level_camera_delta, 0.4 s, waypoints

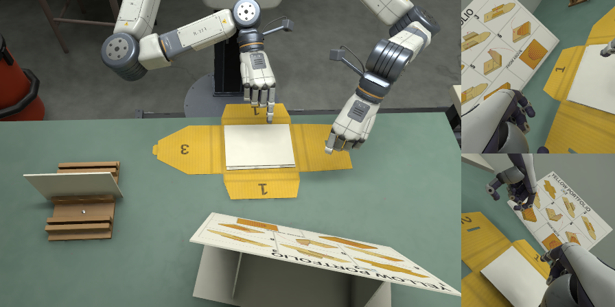R 104 747 581, 2 95 -31, 26 -30 -92, 72, tips 15 -12 123, 16 105 124, 6 44 74, -10 40 67, -21 39 61. L 279 741 475, 2 100 4, 54 -5 84, 30, tips 16 -16 107, 16 -78 107, 6 -43 74, -10 -40 66, -21 -39 60. Camera 832, 3 86 51, 100 -3 0

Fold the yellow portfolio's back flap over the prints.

R376527438526470506501t500500501i500501500m500500500r500500500l500500499 L363515457500500500501t500500500i500500500m500500500r500500500l500500501
